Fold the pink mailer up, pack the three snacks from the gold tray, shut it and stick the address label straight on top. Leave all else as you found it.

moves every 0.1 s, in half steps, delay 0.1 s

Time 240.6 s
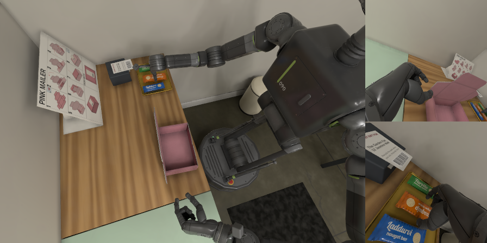C565 R466715421501600500478500598041t515509624i515585625m507543574r490540566l478539560e548672419 L505669252461537584591500542013t515473624i515434626m507456575r490460566l478461560e623642210

hold
hold
Rt500503500i500496500
Rt500509500i500491500
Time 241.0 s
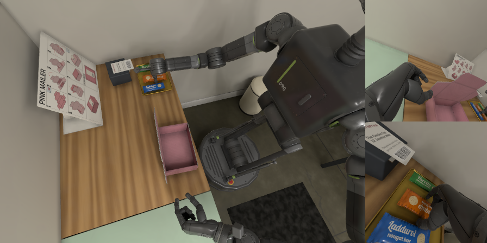C565 R467716421500600500478500598039t515510624i515583625m507543574r490540566l478539560e548672419 L505669252461537584591500542013t515473624i515434626m507456575r490460566l478461560e623642210

Rt500512500i500487500
Rt500511500i500489500
Rt500502500i500498500m500500499r500500499l500500499
Rt500502500i500498500m500500497r500500498l500500498
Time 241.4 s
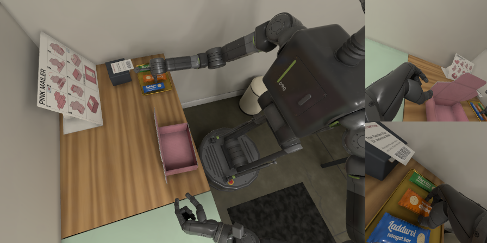C565 R467716421500600500478500598028t515517624i515575625m507543574r490540566l478539559e548672419 L505669252461537584591500542013t515473624i515434626m507456575r490460566l478461560e623642210

R500498502t500503500i500497500r500500497
R500488502m500500497r500501498l501501498
R500472502i501496500r500501498
R500444500t501504499i501496499
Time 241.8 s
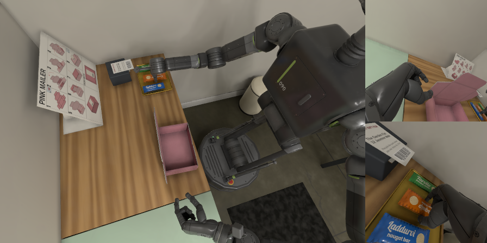C565 R466712421500600500478500598027t515517625i515575626m507544570r490541562l479540557e548672419 L505669252461537584591500542013t515473624i515434626m507456575r490460566l478461560e623642210

R502422500i501496499l500500499
R502412500
R502418502
R500448502t500503500i500497500
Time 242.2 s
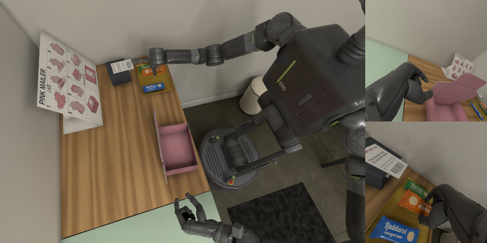C565 R466695421500600500478500598025t515518624i516573625m507544570r490541562l479540556e545668421 L505669252461537584591500542013t515473624i515434626m507456575r490460566l478461560e623642210

hold
R502498500
hold
R504498492500496502500t500503500
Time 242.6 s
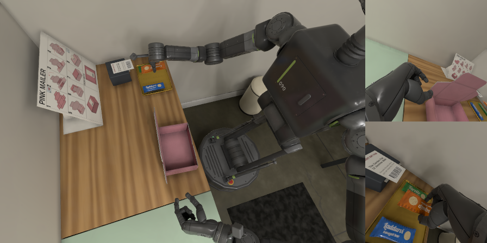C565 R467695421500600500478500598025t515519624i515573625m507544570r490541562l479540556e544668421 L505669252461537584591500542013t515473624i515434626m507456575r490460566l478461560e623642210

R519494457502478504500e518510510
R536490417504458504500i500497500
R547488397504448506500t500503500
R549488391504446506500i500496500
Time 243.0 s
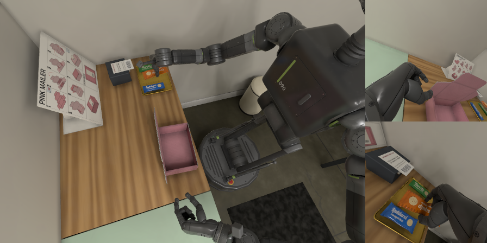C565 R472693407497600502455496589025t515519624i515573626m507544570r490541562l479540556e549671422 L505669252461537584591500542013t515473624i515434626m507456575r490460566l478461560e623642210

R547488393504446506500t500504499
R545488395504446506500i500496499e516512500
R545488397504446504500t500505499i500496499e510508500
R545490395504446504500t500504500e506506494
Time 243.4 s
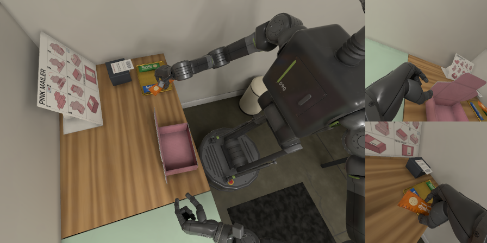C565 R482691384491600504424491565023t515520624i515572625m507543570r490541562l479540556e553674422 L505669252461537584591500542013t515473624i515434626m507456575r490460566l478461560e623642210

R545488395504446506500e504506488
R545488397504448506500e500506484
R545488397504446506500e495506480
R541490397502448504500e491504476
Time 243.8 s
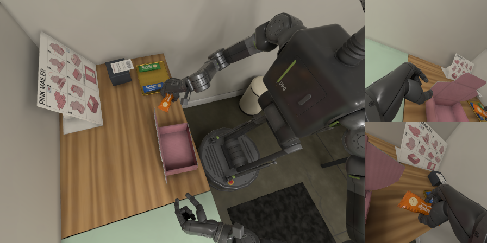C565 R491688362485599503406485530022t515521624i515571625m507543570r490541562l479540556e553676418 L505669252461537584591500542013t515473624i515434626m507456575r490460566l478461560e623642210

R537492393502450504500e487504464
R529494387502454504500e483504452
R519502379500460502500e478504435
R509508374500466500500e478500423
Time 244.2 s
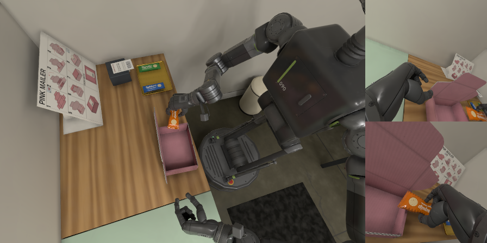C565 R497688334482598499402482494022t515521624i515571625m507543570r490541562l479540556e550677408 L505669252461537584591500542013t515473624i515434626m507456575r490460566l478461560e623642210

R503514374498470500500e482498420
R503522382498474500500e488498424
R504546410498484500500e503504444
R502568442e515510466
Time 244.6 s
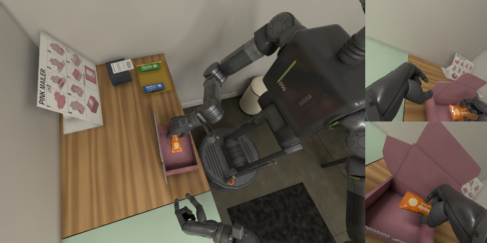C565 R498693312483598497404482479022t515521624i515571625m507543570r490541562l479540556e547676393 L505669252461537584591500542013t515473624i515434626m507456575r490460566l478461560e623642210

R499576474
R498576496
R498572504
R498566504
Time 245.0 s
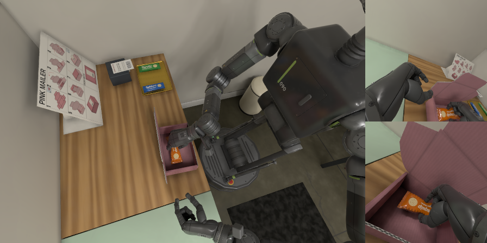C565 R498711309483598496404482479022t515521624i515571625m507543570r490541562l479540556e552679391 L505669252461537584591500542013t515473624i515434626m507456575r490460566l478461560e623641210

R500540502t500501500i501500500m500500501r500500501l500500501
Rt500495500i500505500m500500502r500500502l500500502
R500502504t500492500i500509500m500499503
R500502504t500491500i500508500m500500503r500500502l500500502
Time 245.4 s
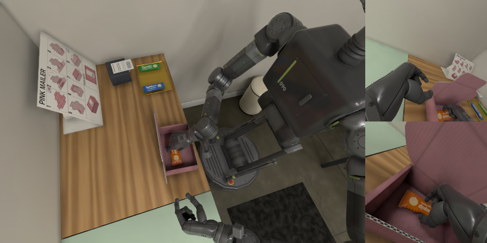C565 R498714308482598496404482479025t515520624i515576625m507543572r490541564l478540558e553680392 L505669252461537584591500542013t515473624i515434626m507456575r490460566l478461560e623641210

Rt500490500r500500502
Rt500490500
Rt500490500l501499501
Rt500491500
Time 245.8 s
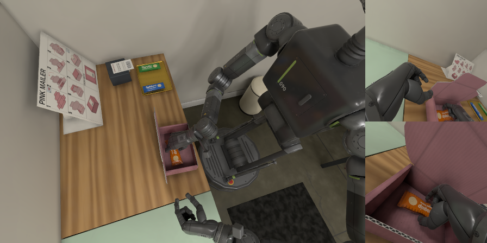C565 R497714309482598496404482479032t515515624i515581625m507543574r490541566l478540559e553680392 L505669252461537584591500542013t515473624i515434626m507456575r490460566l478461560e623641210

Rt500491501
hold
Rt500492501
hold
R504500504
R504476504
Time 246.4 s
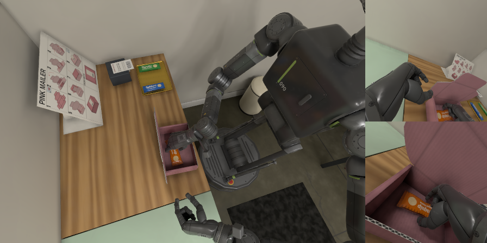C565 R497714308483598496404482479035t515513625i515581625m507543574r490541566l479539560e553680392 L505669252461537584591500542013t515473624i515434626m507456575r490460566l478461560e623641210

R506446506e484490500
R504414518t500502500e474484507
R505406534500502500500t500505500
R502416558500508500500t500506500
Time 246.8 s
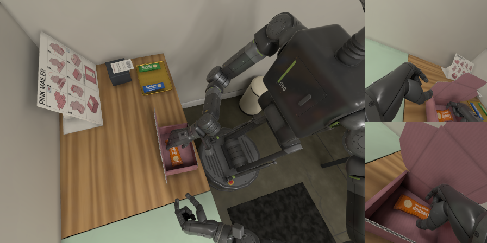C565 R498699312482598496404482480039t515509625i515581625m507543574r490541566l479539560e549678393 L505669252461537584591500542013t515473624i515434626m507456575r490460566l478461560e623642210

R500434582500516500500
R499458608502526500500
R495476626500534498500t500500499i500498500e512498570
R485490632500538498500t500505500i500493500m500500499r500500499l500500499e514496574
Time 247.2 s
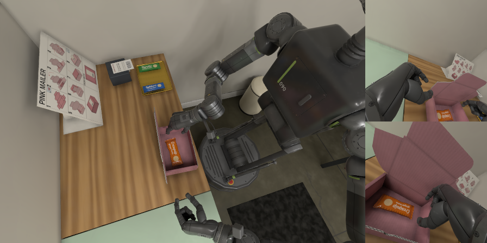C565 R498690329482598498402482493035t515513625i515581625m507543574r490541566l479539560e550677405 L505669252461537584591500542013t515473624i515434626m507456575r490460566l478461560e623641210

R475498631500540496500t500499500i500501500m499500500r500499500l501500500e516494568
R461506629498544496500i500503500l500500501e518494560
R451512627496546494500t500498500i500504500m500500501r500500501l500500501e515492554
R449518625496546494500t500499500e513490548
